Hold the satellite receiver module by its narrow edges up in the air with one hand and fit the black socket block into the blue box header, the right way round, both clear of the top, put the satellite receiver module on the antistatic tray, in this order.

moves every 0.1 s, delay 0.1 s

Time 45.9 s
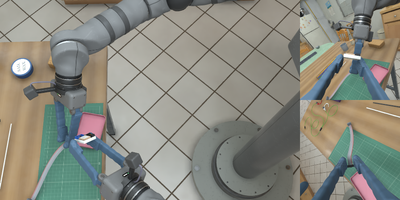C567 R447715312486575436435542563016e521675406 L461691306429521567564559549035e573675212

R506483507488516487500 L495499500480505510500
R506483507488516487500 L495499501480505510500
R506484506488516487500 L494498501479504510500
R506484506488517487500 L495499501481504510500
R506483506488517487500 L496499500486503507500
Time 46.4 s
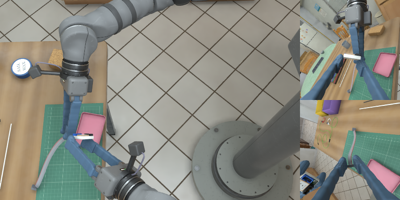C567 R450708315483566427461563567016e524680415 L458691306429530564556579525035e570668213

R506483507487517487500
R506483508487516487500e512519515
R507483509488516487500
R508483510488516487500
R509482511488517487500
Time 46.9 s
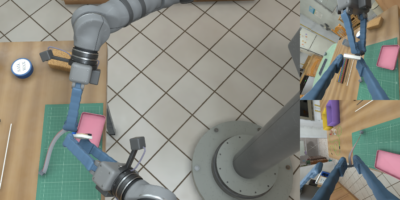C567 R452700318476557421491580560016e529687422 L457690306429533562551585513035e568665213

R510481512488517487500
R510481513488516487500
R511481514488516487500
R512481515487516487500
R513480516488517488500
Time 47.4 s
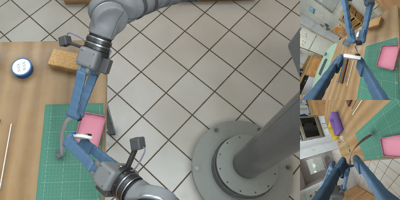C567 R456692323466548419520587544016e534693429 L457690306429533562551585513035e568665213

R513480515488516488500
R511482513489515488500
R509485508490513489500
R504491500492511491500
R500497492494508494500
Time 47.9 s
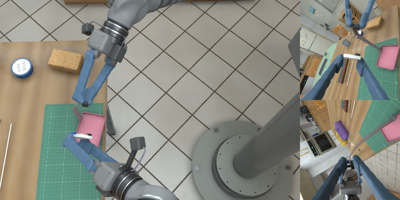C567 R461684329455542421544587521016e540698434 L457690306429533562551585513035e568665213

R495503483496505496500
R491507477
R489510473
R488511472
R491508480
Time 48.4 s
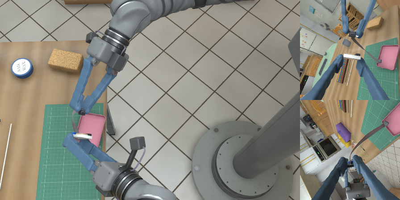C567 R459685323452540422550585513016e539701427 L457690306429533562551585513035e568665213

hold
hold
hold
hold
R500501497
R500501494
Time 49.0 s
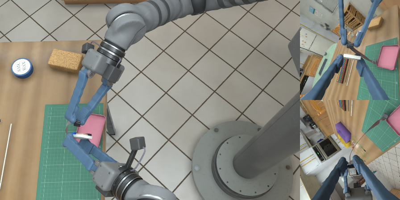C567 R457687317452540422550586513016e538702423 L457690306429533562551585513035e568665213

R500501491500501500500
R500501491
hold
hold
hold
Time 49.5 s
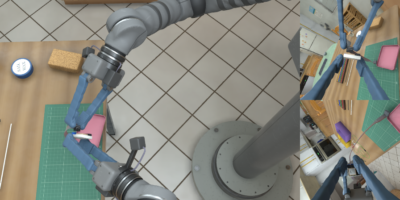C567 R457688315451540423550585513016e537702420 L457690306429533562551585513035e568665213

hold
R499499498
R499499496500499500500
R499500494
R499501494
R500501492
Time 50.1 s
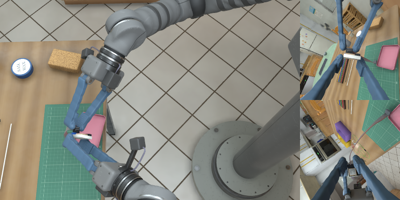C567 R457688314452540422550585513016e537702419 L457690306429533562551585513035e569665213

R500501491
R500501490
R500502489 L501500504
R500502488
R500502487
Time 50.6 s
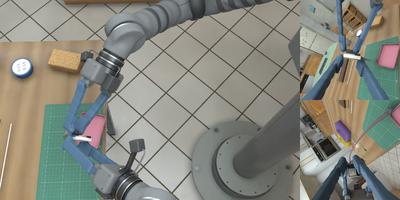C567 R457688311451540422550585513016e536702418 L457690305428533561551585514035e569665213

R501502488
hold
hold
hold
R501500497
